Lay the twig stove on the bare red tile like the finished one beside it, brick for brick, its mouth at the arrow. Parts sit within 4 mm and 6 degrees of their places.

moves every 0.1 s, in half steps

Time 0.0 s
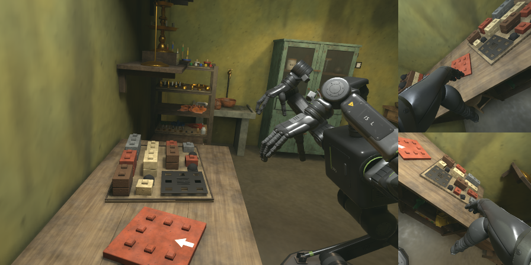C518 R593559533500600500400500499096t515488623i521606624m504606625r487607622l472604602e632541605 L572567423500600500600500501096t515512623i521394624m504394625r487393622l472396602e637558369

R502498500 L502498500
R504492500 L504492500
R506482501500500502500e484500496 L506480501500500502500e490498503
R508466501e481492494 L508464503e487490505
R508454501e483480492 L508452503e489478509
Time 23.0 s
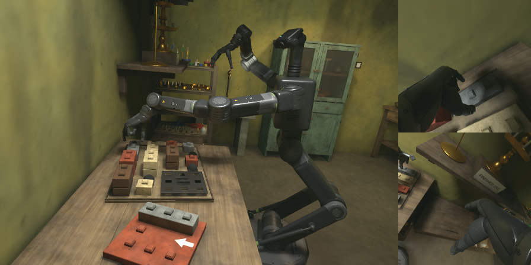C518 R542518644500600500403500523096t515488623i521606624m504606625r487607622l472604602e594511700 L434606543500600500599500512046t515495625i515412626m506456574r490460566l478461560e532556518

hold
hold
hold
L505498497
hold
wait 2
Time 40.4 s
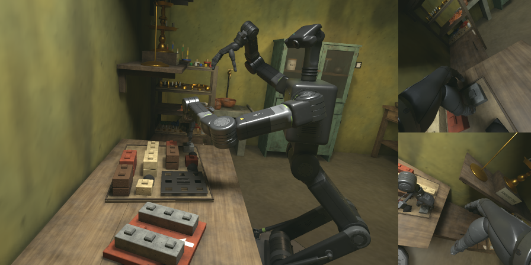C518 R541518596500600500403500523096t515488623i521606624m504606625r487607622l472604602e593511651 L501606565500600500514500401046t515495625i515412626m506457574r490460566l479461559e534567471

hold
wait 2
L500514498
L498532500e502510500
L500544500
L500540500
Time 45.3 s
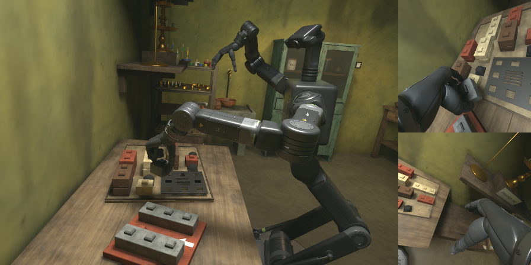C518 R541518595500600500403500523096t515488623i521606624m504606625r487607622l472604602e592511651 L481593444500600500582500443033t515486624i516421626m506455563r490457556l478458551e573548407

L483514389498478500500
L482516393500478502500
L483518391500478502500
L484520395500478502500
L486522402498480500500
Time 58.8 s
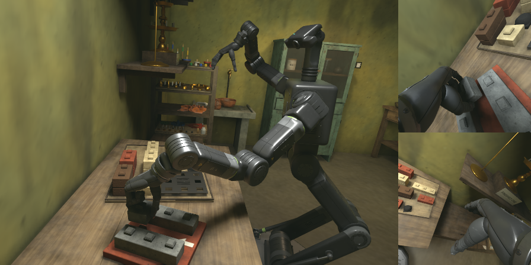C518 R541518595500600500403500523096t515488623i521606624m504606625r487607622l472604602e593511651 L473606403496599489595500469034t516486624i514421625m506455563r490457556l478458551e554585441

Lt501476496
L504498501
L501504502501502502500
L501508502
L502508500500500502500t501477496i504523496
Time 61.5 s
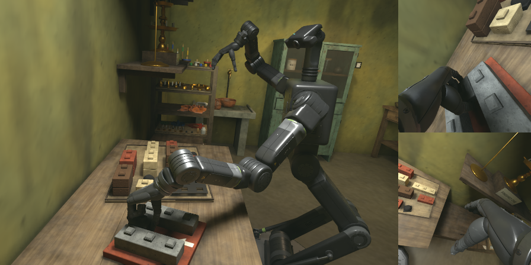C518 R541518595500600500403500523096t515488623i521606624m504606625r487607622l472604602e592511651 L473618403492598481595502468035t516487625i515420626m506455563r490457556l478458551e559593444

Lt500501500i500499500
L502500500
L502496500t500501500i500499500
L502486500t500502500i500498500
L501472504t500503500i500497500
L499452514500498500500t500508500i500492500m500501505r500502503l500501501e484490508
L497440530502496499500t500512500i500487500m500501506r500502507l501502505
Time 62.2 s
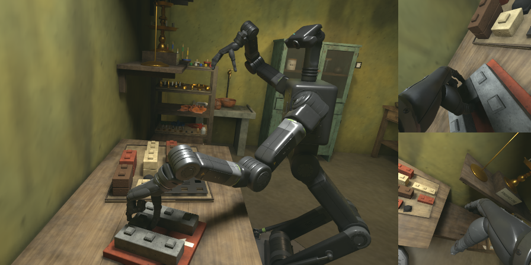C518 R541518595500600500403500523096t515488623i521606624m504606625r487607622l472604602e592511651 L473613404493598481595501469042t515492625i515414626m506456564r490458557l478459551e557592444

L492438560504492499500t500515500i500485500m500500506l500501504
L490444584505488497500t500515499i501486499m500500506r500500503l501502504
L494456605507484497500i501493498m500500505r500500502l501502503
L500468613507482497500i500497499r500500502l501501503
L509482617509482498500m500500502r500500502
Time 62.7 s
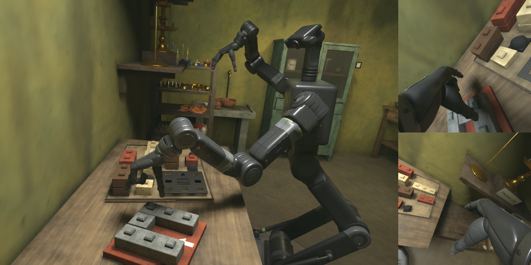C518 R541518595500600500403500523096t515488623i521606624m504606625r487607622l472604602e592511651 L471601425496599485598501480070t515511623i515396624m506456573r490459564l479462558e553594456

L519490618509482498500r500500502e504532579
L533498613509480498500l500500501
L544502611509480498500e528540564
L555508606511480498500e546544529
L563514599511482498500e559546502
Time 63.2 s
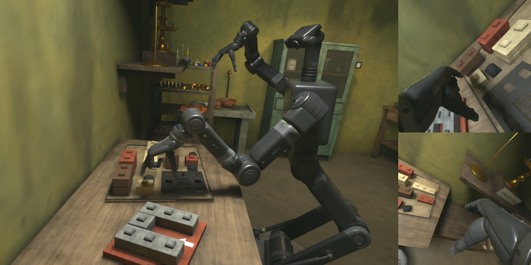C518 R541518596500600500403500523096t515488623i521606624m504606625r487607622l472604602e592511651 L480601454499600493600501497070t515511623i515396624m506456574r490459566l478462559e559604472

L570520588509482498500e564544482
L572522579509484498500e563540486
L567524565509486498500e559532485
L558524551506490499500e551526492
L542524532504494499500e541518491
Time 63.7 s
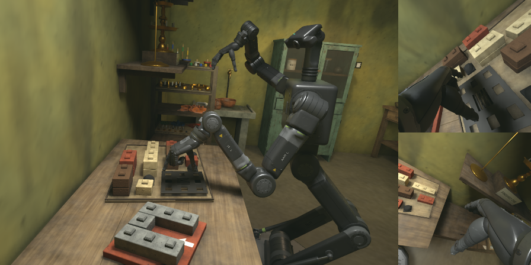C518 R541518595500600500403500523096t515488623i521606624m504606625r487607622l472604602e592511651 L496607473500600499599500511070t515511623i515396624m506456574r490459566l478462559e575613469

L524520518502496499500e529512492
L511510507e514504493
Le505502495
hold
hold
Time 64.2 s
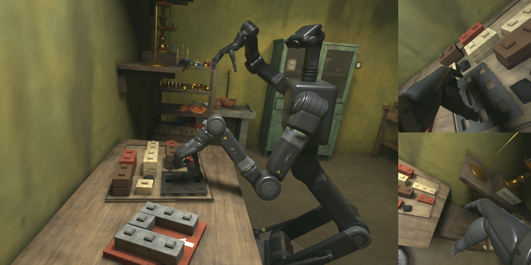C518 R541518595500600500403500523096t515488623i521606624m504606625r487607622l472604602e592511651 L499610476501600500599499512070t515511623i515396624m506456574r490459566l478462559e579615467

L502498500
hold
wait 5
L500516498
L499534498501502502500
L500544498
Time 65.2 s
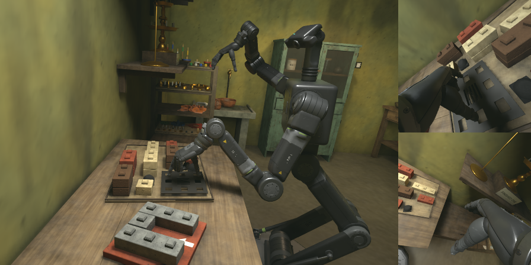C518 R541518595500600500403500523096t515488623i521606624m504606625r487607622l472604602e593511651 L499614476500600501599500512070t515511623i515396624m506456574r490459566l478462559e581616467

L502542499
L502534499e525508491
L500526498e516504483
L500514500e509500480
L500508500e505498481
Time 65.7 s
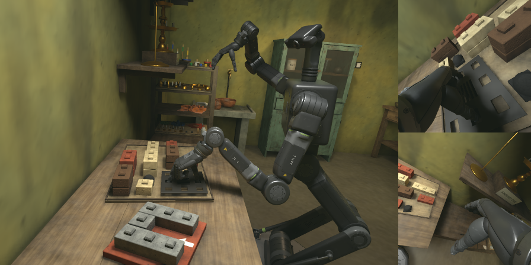C518 R541518595500600500403500523096t515488623i521606624m504606625r487607622l472604602e592511651 L499622476500600501599500511070t515511623i515396624m506456574r490459566l478462559e586618465

Le501496486
hold
hold
L502498500
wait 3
L499500498
hold
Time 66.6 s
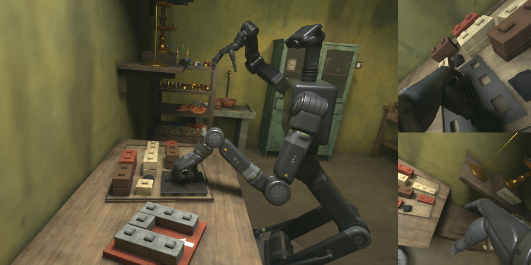C518 R541518595500600500403500523096t515488623i521606624m504606625r487607622l472604602e592511651 L499622475500600501599500511070t515511623i515396624m506456574r490459566l478462559e587617463

hold
hold
hold
hold
L502498500
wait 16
Lt500491501i500509501
hold
Li500507501
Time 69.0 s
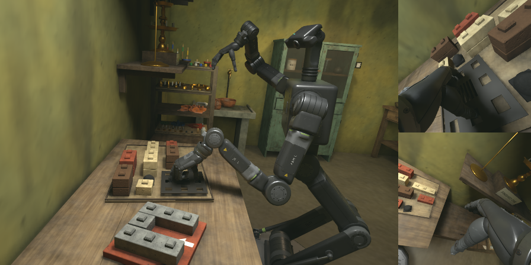C518 R541518595500600500403500523096t515488623i521606624m504606625r487607622l472604602e592511651 L499622475500600501599500511062t515506624i515402625m506456574r490459566l478462559e587617463

Lt499492502i500508502
Lt500474502i501526502m500500497r500500498l500499498
Lt502457499i503542498r500500497l501499497
Lt503448495i504550493m500500497r500500497
Lt503448495i504551493m500500497r500500497l501499498
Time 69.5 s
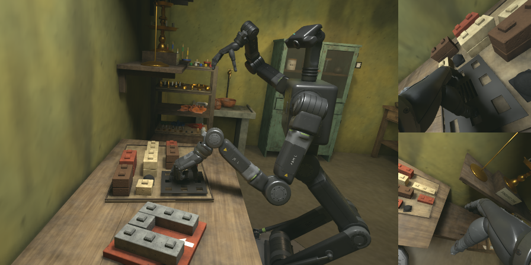C518 R541518595500600500403500523096t515488623i521606624m504606625r487607622l472604602e592511651 L499622475500600501599500512059t515504625i516405626m506456571r490459563l479461556e587617463

Li503549493m500500497r500500497l501499498
Lt502451495i502548494m500500497l500500498
Lt503453496i502548495m500500497r500499497l500500498
Lt503454497i502546496m500500497l500500498
L500494500t503456497i502545496m500500497r500499497l500499498
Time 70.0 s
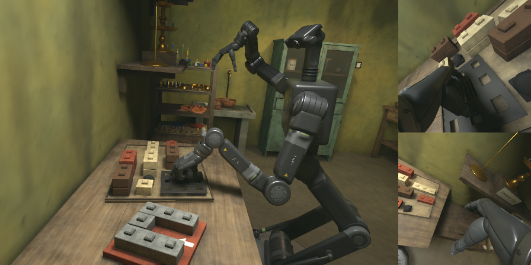C518 R541518595500600500403500523096t515488623i521606624m504606625r487607622l472604602e592511651 L499622475500600501599500511058t515503625i515404625m506456566r490459559l479460553e587617463

L500490500
L500484498m500499498r500499498l500499499
L503476495
L511462478500502502500
L518452459500506502500
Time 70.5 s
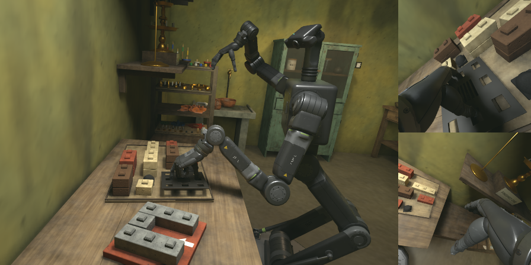C518 R541518595500600500403500523096t515488623i521606624m504606625r487607622l472604602e592511651 L500618472499600500599500510059t517503625i514404625m506455563r490458557l478459552e585617462

L524442434499510504500
L528446416499512504500t500456497m500500499r500499499l500499499
L528452400499514506500
L523458392501516506500
L514462388501518506500
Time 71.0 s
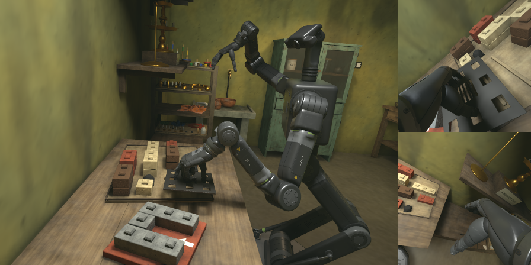C518 R541518595500600500403500523096t515488623i521606624m504606625r487607622l472604602e592511651 L506607449495600501600505498059t516503625i514404625m506455563r490457556l478458551e588613448

L504464388499518506500
L494468388499518506500
L483472389501518506500
L472476393501518506500t499456497e476460453
L461478394501516506500e467456455
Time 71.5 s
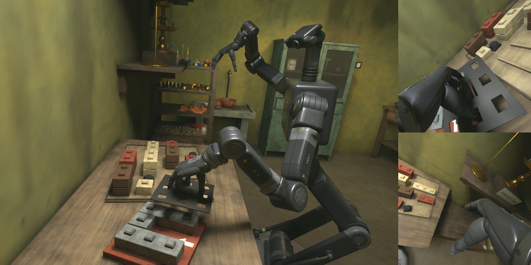C518 R541518595500600500403500523096t515488623i521606624m504606625r487607622l472604602e593511651 L501601421490600502598510482059t515503625i514404625m506455563r490457556l478458551e587604434

L454484401499516506500e461450458
L450488408499516506500
L452492425499514506500
L458496441501510504500
L468502460500506502500
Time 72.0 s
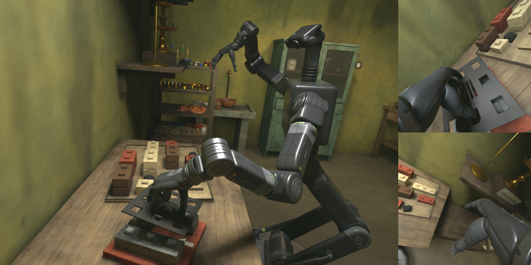C518 R541518595500600500403500523096t515488623i521606624m504606625r487607622l472604602e593511651 L489601401487599505595514471059t514503625i514404625m506455563r490457556l478458551e577591425

L481506477500504502500
L494504492
hold
hold
hold
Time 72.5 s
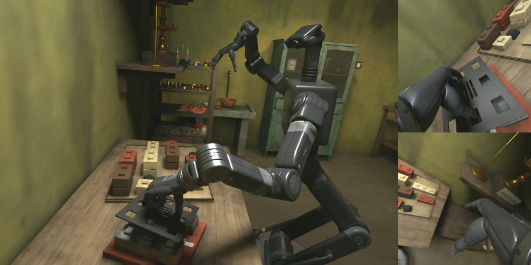C518 R541518595500600500403500523096t515488623i521606624m504606625r487607622l472604602e593512651 L487603398487599504594514469059t514503625i514404625m506455563r490457556l478458551e575589424

L501494502
L501496502502500500500
L501502502509502498500
L501506502515502497500
L502508500515502497500
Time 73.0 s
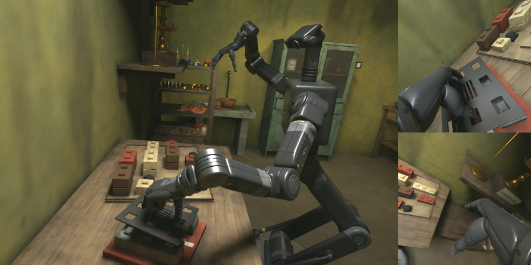C518 R541518595500600500403500523096t515488623i521606624m504606625r487607622l472604602e593512651 L487605399488599511594515470059t514503625i514404625m506455563r490457556l478458551e574588424

L502510500509502498500
L504512501
L503512503
L503510503t503457498
L502506500
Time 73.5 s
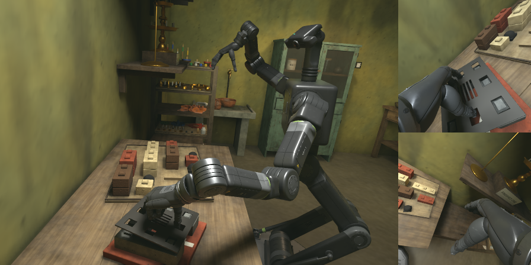C518 R541518595500600500403500523096t515488623i521606624m504606625r487607622l472604602e593512651 L487609399489598514594515469059t514504625i514404625m506455563r490457556l478458551e574589424

L502502500
L504498501
L503496503t502455497i504545496
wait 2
L501496502502500500500t501475501i502526501
Lt500498500i500502500
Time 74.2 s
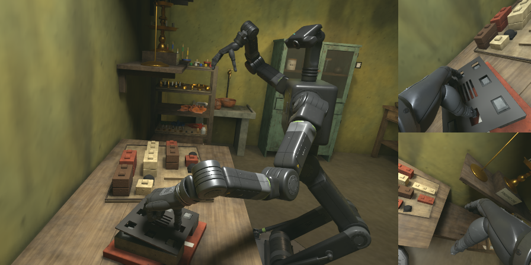C518 R541518595500600500403500523096t515488623i521606624m504606625r487607622l472604602e593511651 L487610399489598514594515469060t514504624i514404625m506455563r490457556l478458551e574589425

Lt500501500i500499500
L504492501t500501500i500499500
L501486502t500502500i500496500
L501478502t500503500i500496500m500500501
L501466502t501505499i501494499m500501505r500501502l500501501
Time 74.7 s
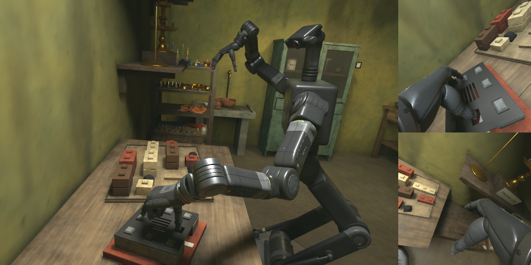C518 R541518595500600500403500523096t515488623i521606624m504606625r487607622l472604602e593511651 L487608399489598515594515469065t514507624i514400625m506455563r490457556l478458551e573588424

L502456500t501503499m500502507r500502506l500501504
L502458500m500501507r500502504l500502504
L501470502m500500506r500501506l501502506
L501484502m500499504r500501505
Ll501501504
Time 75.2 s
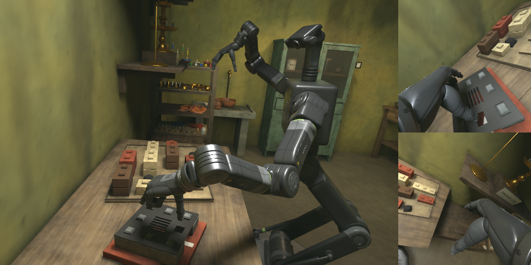C518 R541518595500600500403500523096t515488623i521606624m504606625r487607622l472604602e593511651 L487601399489598515594515469069t514510623i515396624m506457573r490459564l478461557e572585423

Lm500500501r500500502
Lm500500501
hold
hold
hold
L501496502
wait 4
B500499500
B502492500
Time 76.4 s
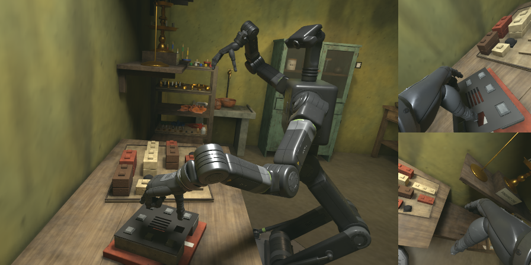C518 R541518595500600500403500523096t515488623i521606624m504606625r487607622l472604602e593511651 L487600399489598515594515469069t514510623i515396624m506456574r490460566l479461559e572585423

B505480500
B508465499
L501492513498500500500 B510453499
B512446499
B513443499
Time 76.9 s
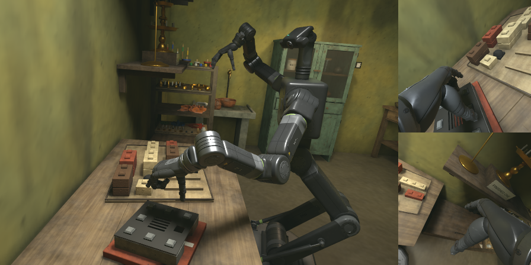C518 R542518620500600500403500523096t515488623i521606624m504606625r487607622l472604602e594512672 L487600424489598514594515469069t514510623i515396624m506456574r490460566l479461559e573586443

B513444499
B512449500
B509459500
B506472499
B503487499
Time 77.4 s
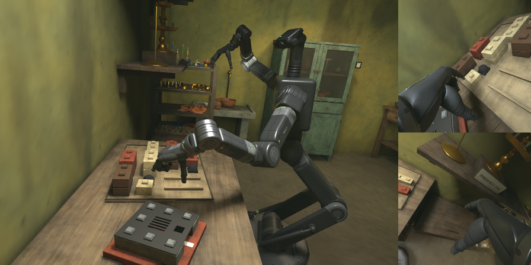C518 R542519644500600499403500524096t515488623i521606624m504606625r487607622l472604602e594511697 L487599447489598514594515469069t515510623i515396624m506456574r490460566l479461559e572585468

hold
hold
hold
hold
hold
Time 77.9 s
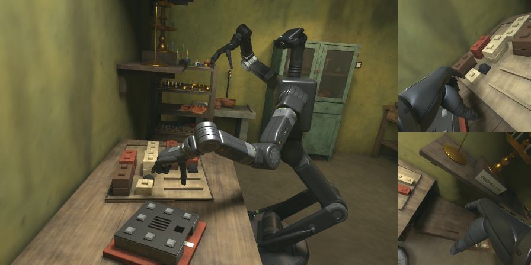C518 R542518641500600500403500524096t515488623i521606624m504606625r487607622l472604602e594511697 L487600445489598515594515469069t515510623i515396624m506456574r490460566l479461559e572585469

hold
hold
hold
hold
hold
